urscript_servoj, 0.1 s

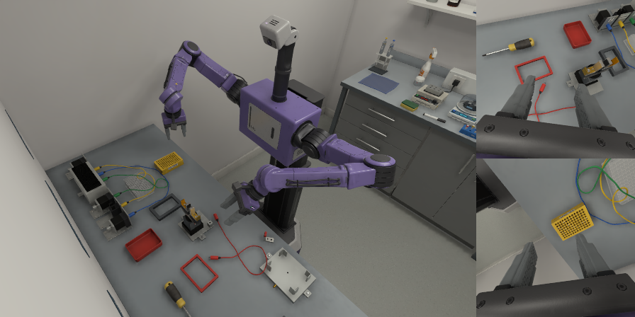R joints 144 50 48 114 84 107 -56, 432 -243 1102, -4 -11 -99, 95 -33 0, 60. L joints 162 69 24 127 80 49 12, 519 239 1104, 61 -31 -73, -45 -89 0, 60. Torso joints 775. Base. Camera 883 702 1933, -48 -54 -69, -77 64 3
servoj([2.5194, 0.8759, 0.8375, 1.9951, 1.4692, 1.8663, -0.9692]) # right
rq_move(94) # right
servoj([2.8322, 1.2036, 0.4265, 2.2151, 1.3985, 0.8493, 0.2082]) # left
rq_move(92) # left
set_torso([0.775])
set_base([0.000, 0.000, 0.0000])

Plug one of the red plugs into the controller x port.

servoj([2.4252, 0.7567, 0.9279, 1.9784, 1.5263, 1.8022, -0.8339]) # right
servoj([2.6442, 1.2206, 0.4740, 2.1951, 1.2741, 0.7594, 0.2865]) # left
set_base([0.000, 0.000, -0.0001])
